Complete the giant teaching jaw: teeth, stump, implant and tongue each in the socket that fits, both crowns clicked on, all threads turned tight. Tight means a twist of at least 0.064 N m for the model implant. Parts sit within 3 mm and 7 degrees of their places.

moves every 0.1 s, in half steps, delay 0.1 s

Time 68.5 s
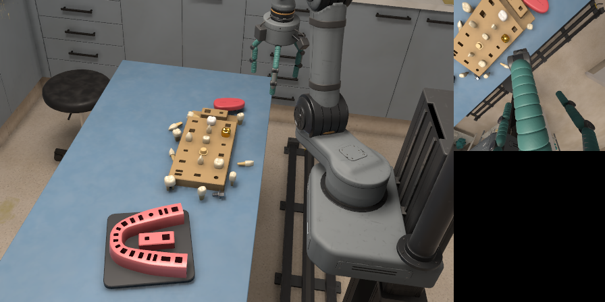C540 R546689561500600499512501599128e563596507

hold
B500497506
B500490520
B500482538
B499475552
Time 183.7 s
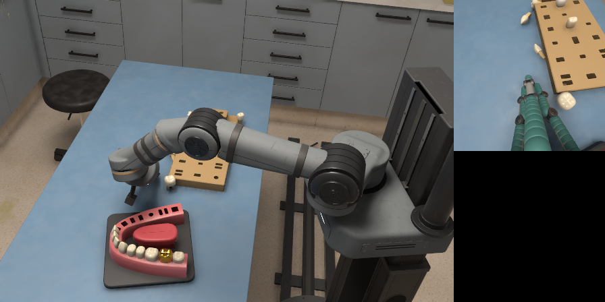C540 R461748519507571570586460531019e500658455

hold
hold
hold
R500498500
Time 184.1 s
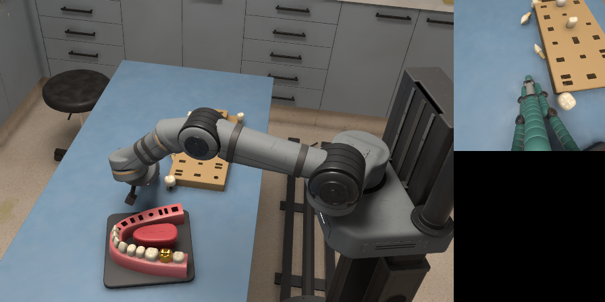C540 R461748520507571570586460531018e500658455

R500488500
R502476499499498498500
R502460489489492488500
R502450477476486475500
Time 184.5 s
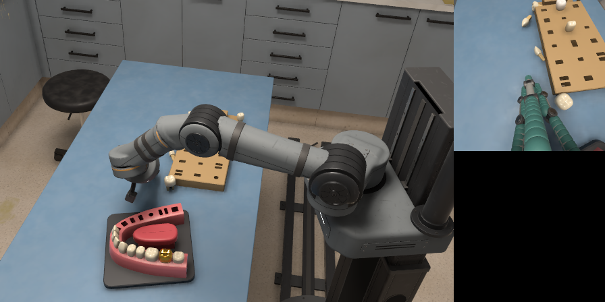C540 R461744519507572569585459533018e500656455

R501448458464480464500
R505456442459474460500
R506464429455470461500
R507470423451468463500
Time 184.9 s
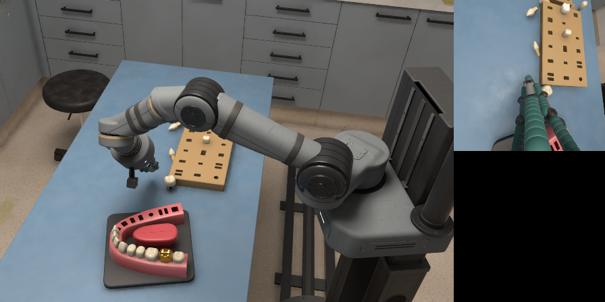C540 R461734509517584552566451557018e498641458

R507476423452468467500
R506480422450466471500
R505486420449466474500
R506490422447464478500
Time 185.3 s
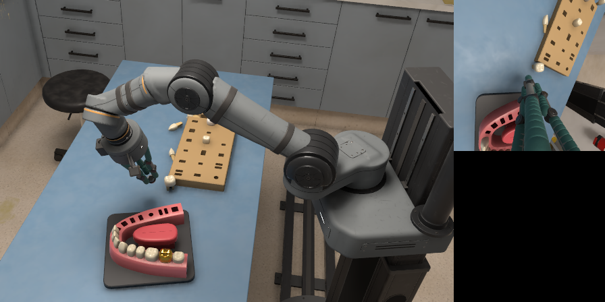C540 R462728493528592526538465586018e494633461

R505496425445464482500
R505498427444464484500
R505504439449468488500
R504510452455472494500
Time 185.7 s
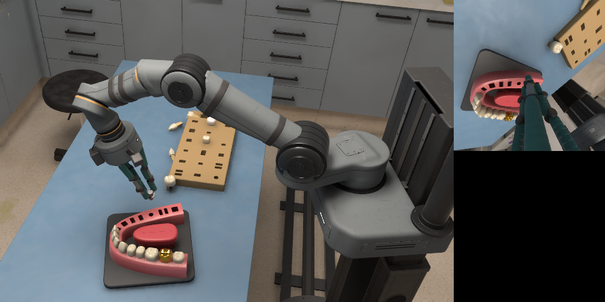C540 R463727477537593499510497599018e490633467

R502512467463478496500
R502512482473484499500
R500508493484492501500
hold
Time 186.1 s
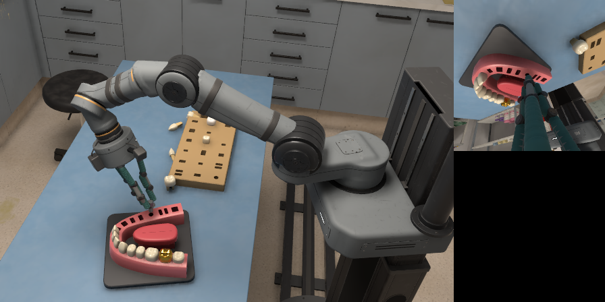C540 R464730472540590483496521598018e487637472

hold
R499508498502498496500
R499516498503496493500
R500518500
